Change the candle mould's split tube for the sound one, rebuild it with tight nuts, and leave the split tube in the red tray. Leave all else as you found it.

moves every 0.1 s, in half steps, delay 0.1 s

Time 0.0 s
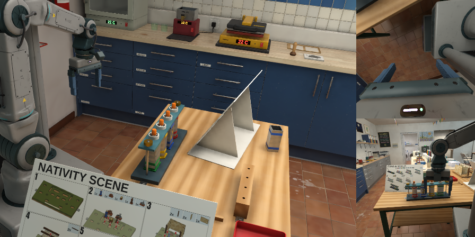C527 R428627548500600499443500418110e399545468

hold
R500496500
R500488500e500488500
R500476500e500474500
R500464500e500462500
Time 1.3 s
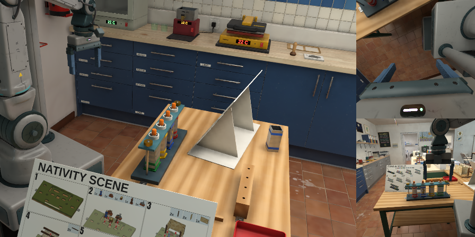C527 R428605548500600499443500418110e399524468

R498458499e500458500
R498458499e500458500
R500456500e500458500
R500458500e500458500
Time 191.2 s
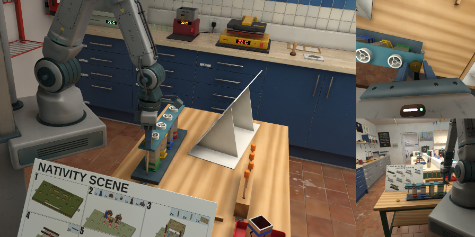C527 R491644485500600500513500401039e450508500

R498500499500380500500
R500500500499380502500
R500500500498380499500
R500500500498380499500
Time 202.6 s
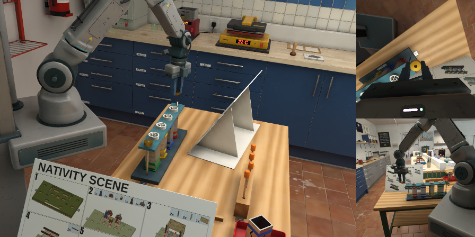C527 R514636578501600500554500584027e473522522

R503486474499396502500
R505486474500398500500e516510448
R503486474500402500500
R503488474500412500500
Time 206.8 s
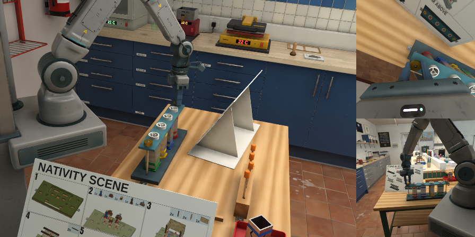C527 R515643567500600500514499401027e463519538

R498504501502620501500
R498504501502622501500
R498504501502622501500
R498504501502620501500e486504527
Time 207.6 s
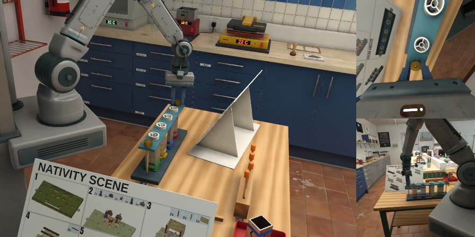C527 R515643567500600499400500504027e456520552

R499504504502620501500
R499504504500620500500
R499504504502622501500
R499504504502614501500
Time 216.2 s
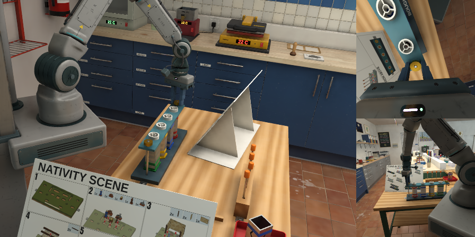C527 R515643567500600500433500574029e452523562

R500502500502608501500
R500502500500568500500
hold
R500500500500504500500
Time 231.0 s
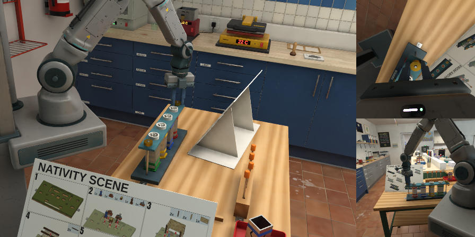C527 R515644568500600500598500521027e471521527

R499500498500620500500
R499500498500620500500
R499500498500620500500
R499500498500620500500
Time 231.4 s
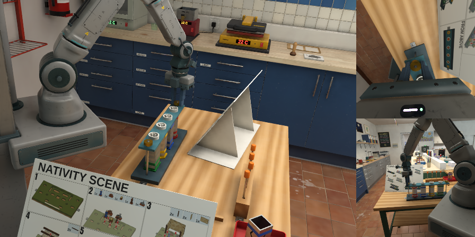C527 R515644568500600500571500430027e465519536

R498500499500618500500
R498500499502618501500
R498500499502618501500
R498500499502620501500e487502525
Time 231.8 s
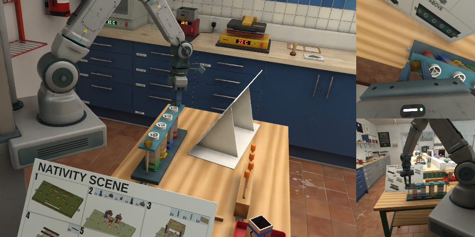C527 R515644567500600500492500400027e461519543

R498500499502620501500
R498500499502620501500
R498500499502620501500
R498500499502618501500
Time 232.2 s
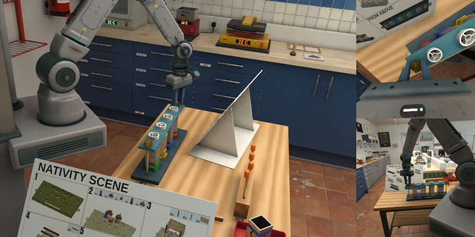C527 R515644567500600499424500435027e459520548

R498500499502618501500
R498500499502620501500
R498500499500620500500
R498502499500620500500
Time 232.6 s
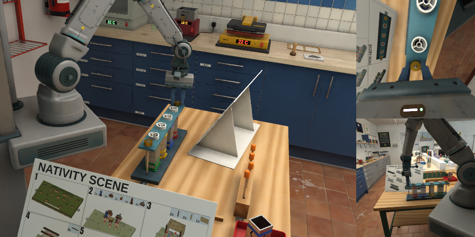C527 R515644567500600500401500516027e455521555

R500502500502622501500
R500502500502616501500
R500502500500576500500
hold
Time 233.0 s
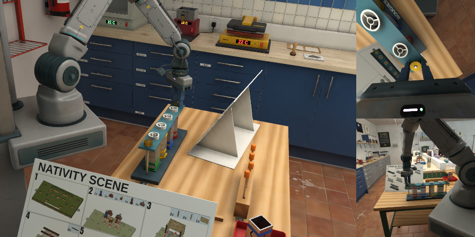C527 R515644567500600500446500584030e451524563

hold
hold
R500500500499500502511
hold
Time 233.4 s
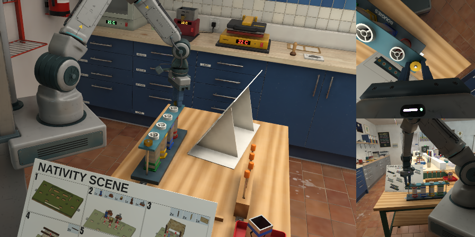C527 R515644567500600500458500591029e451525565

R500500500500500500500
hold
R500488500
R500468500
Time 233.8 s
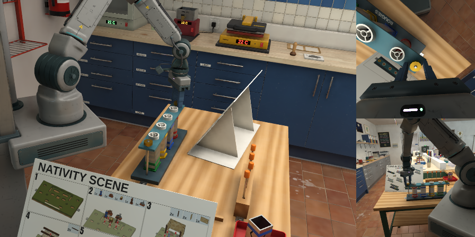C527 R515644567500600500458500591039e451525565

R497456489500488500500
R490460468500466500500
R485474442500438500500
R479486418500410500500
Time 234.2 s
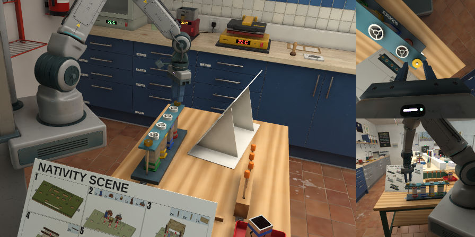C527 R514637564500600500448500585039e447520560

R474494404498394499500
R471498401498390499500
R471498403500390500500
R473498401500390500500
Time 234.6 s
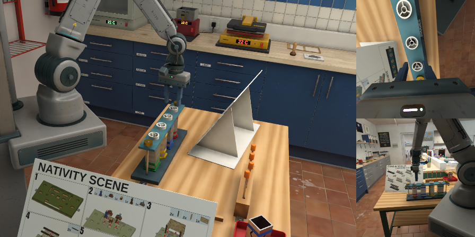C527 R509635546500600500405500530039e448512544

R474500404498390499500
R474500412498388499500
R475500416498388499500
R477500417498390499500
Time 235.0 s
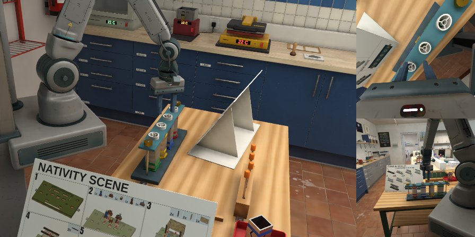C527 R502635524501600500418501442039e446507525

R477500417498390501500
R477500419498388501500
R477500419498390499500
R477500417500392500500
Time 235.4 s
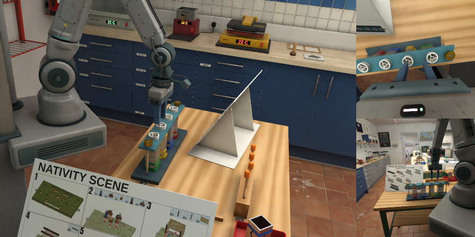C527 R497635507500600500486500401039e444506515

R477498419498404501500
R477500423498426501500
R481500435498454499500
R487500451500480500500
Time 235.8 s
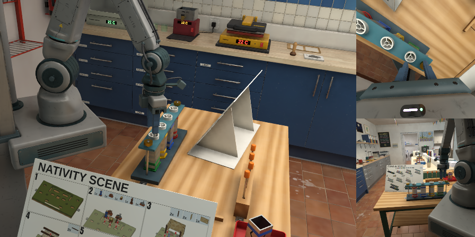C527 R492635490500600500546500411039e443505508

R493500471
R497500489
hold
hold
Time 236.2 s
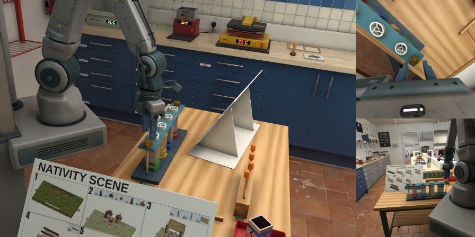C527 R491635485500600500550500414039e443505507

hold
hold
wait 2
R499520502500486500500
R498538506500474500500
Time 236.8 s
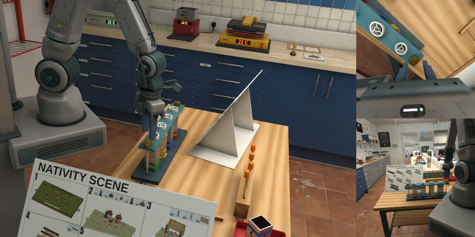C527 R491634485500600500550500413039e443505507

R501546504500478500500
R501538502
R498524499
R498508499500500500461
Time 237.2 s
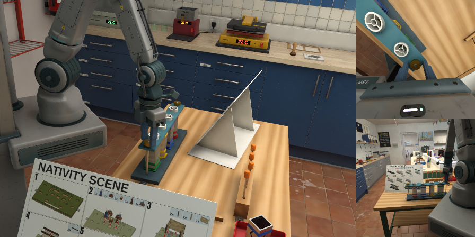C527 R491643486500600500561500421039e451509505

R500500500
hold
hold
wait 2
R502498501500508500500
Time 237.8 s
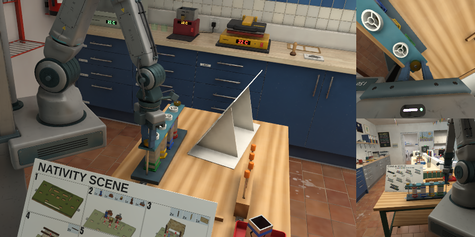C527 R491644485500600500561500421029e451509505

R502498501500544500500
R502498501500584500500
R502498501500606500500
R502498501500610500500
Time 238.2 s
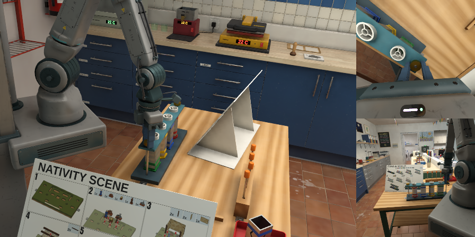C527 R491644485500600500526500403029e452509508

R502498501500612500500
R502498501501612498500
R499500502500612500500
R498500501502608501500
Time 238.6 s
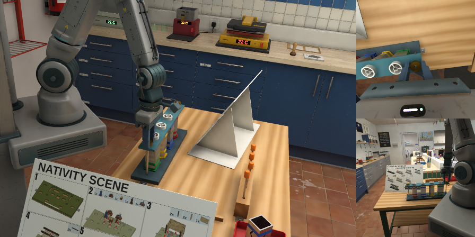C527 R491644485500600500448500415027e454510513

R499500504502608501500
R499500504502610501500
R499500504502612501500
R501500504502612501500
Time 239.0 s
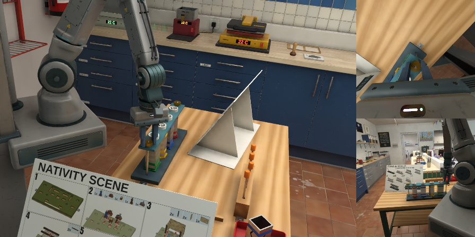C527 R491644485500600500406500467027e456511518

R501500504502612499500
R503500505501604498500
R503500505501568498500
hold
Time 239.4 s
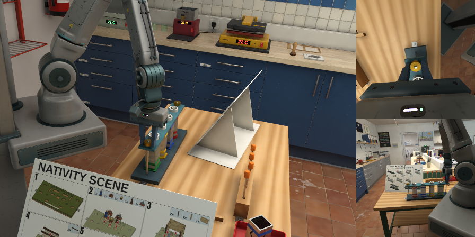C527 R490644485500600500409500542027e459513524

hold
R501500502502504501500
hold
hold
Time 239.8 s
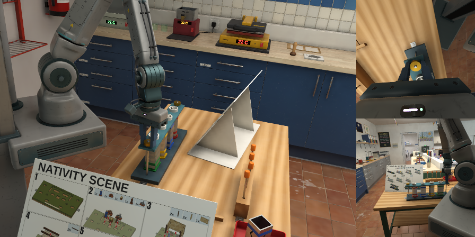C527 R490644485500600499415500552028e459513526

R503500503501502498511
hold
R501500502500502500500
hold
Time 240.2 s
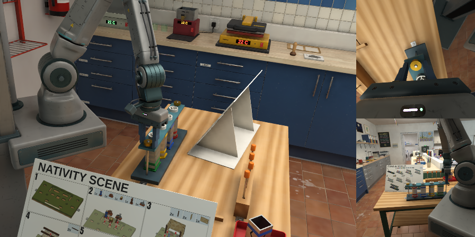C527 R491644486500600499415501553039e459513526

R498496499
R498478499
R499460502502496501500
R504456522500474500500
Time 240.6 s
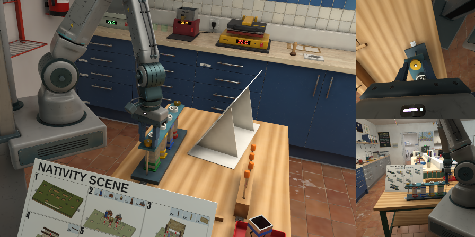C527 R491642486500600499415500553039e457512526

R513466545500448500500
R522480570500420500500
R526492588500398500500
R527498597498388499500
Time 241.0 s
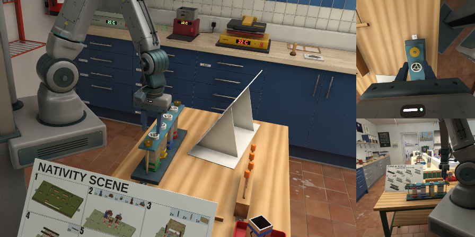C527 R494635496500600500401500511039e446508527

R527498597500388500500
R527500597500388500500
R528500595500388500500
R525500592500388500500
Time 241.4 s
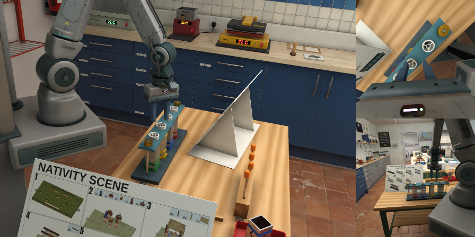C527 R499635514500600500419500442039e445507529

R524498585500388500500
R523500581500388500500
R524500579500388500500
R524500579500388500500e516510519
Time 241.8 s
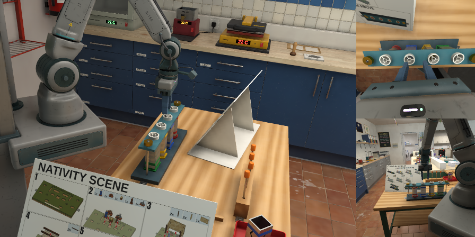C527 R505635533500600499488499401039e447509532

R522500579500388500500
R522500581500388500500
R523498581500394500500
R523498577500414500500
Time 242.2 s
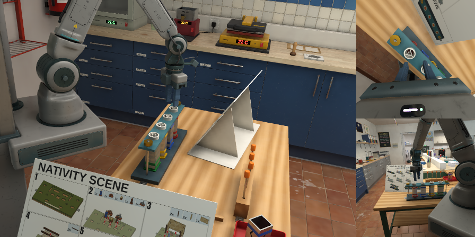C527 R510635552500600499573499431039e453512536

R521500574502438501500
R517500559502468501500
R512500539500490500500
R505500520
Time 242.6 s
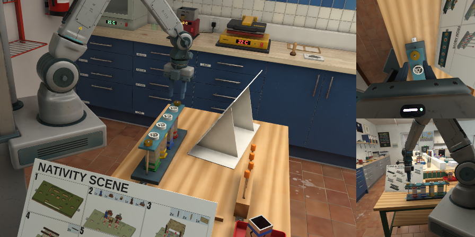C527 R514635565500600500593500463039e456515539

hold
hold
hold
hold
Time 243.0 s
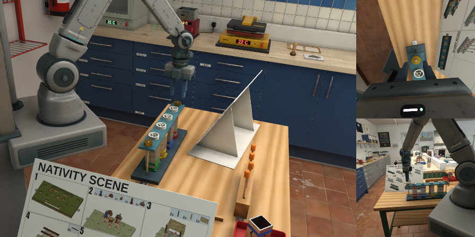C527 R515635567500600499593500463039e457515540

hold
hold
R502518499500506500500
R502538499500510500500
R502546499
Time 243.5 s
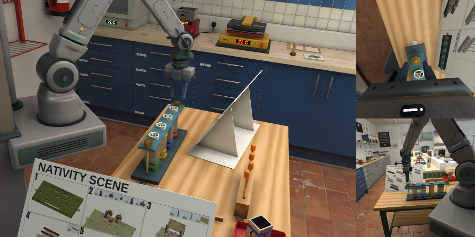C527 R515637567500600499592500461039e457516541

R500540500
R500522500
R500508500500502500461
hold
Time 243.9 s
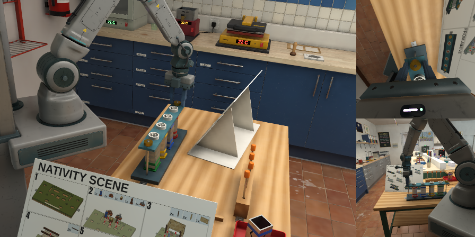C527 R515644567500600499591500459036e462519543

hold
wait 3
R500500500500506500500
R500500500500544500500
R500500500501588498500
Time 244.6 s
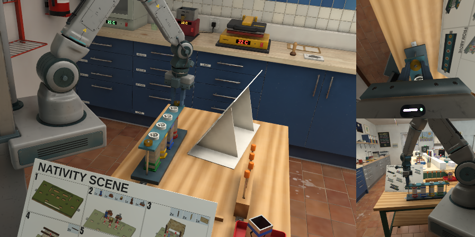C527 R515644567500600499590500457028e461519544

R500500500501610498500
R500500500502618501500
R500500500502618501500
R502500501500610500500e481508538
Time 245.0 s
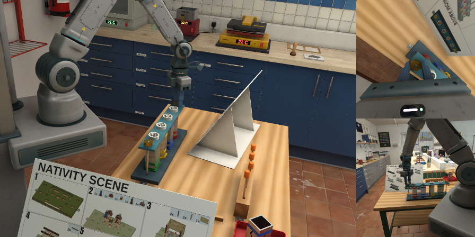C527 R515644567500600500530500405028e457520551

R500500500500570500500
hold
hold
hold
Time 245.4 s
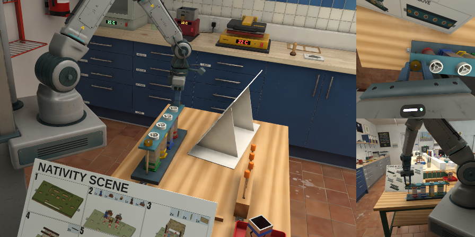C527 R515644567500600500490500401029e456521554

R500500500500502500510
hold
hold
hold
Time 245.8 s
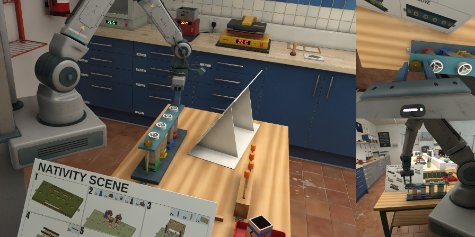C527 R515644567500600500489500401039e456521554

R501488498
R501466498
R506450487
R514450464500502500500
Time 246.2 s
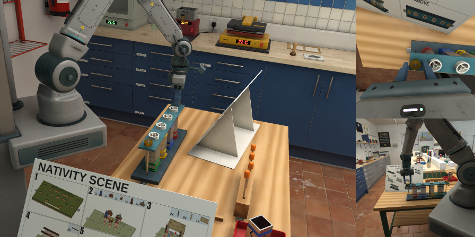C527 R515641567500600500489500401039e454519553

R527456439500504500495
R538462415
R543466402499504502500
R544468398
